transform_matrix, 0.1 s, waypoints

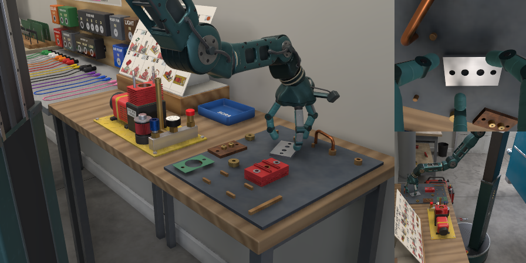R 459 367 34, 0 0 -100, -85 -53 0, 71, tips 0 -39 152, 39 23 153, -40 23 153. Base. Camera 253 -648 468, -3 93 -38, 100 2 -3
matrix: 0.526 -0.850 0.000 0.459 -0.850 -0.526 0.003 0.367 -0.002 -0.002 -1.000 0.034; gripper: 0.071; thumb: 0.000 -0.039 0.152; index: 0.039 0.023 0.153; middle: -0.040 0.023 0.153
base: 0.000 0.000 0.000

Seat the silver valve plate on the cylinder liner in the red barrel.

matrix: 0.511 -0.859 -0.001 0.459 -0.859 -0.511 0.002 0.367 -0.002 0.000 -1.000 0.022
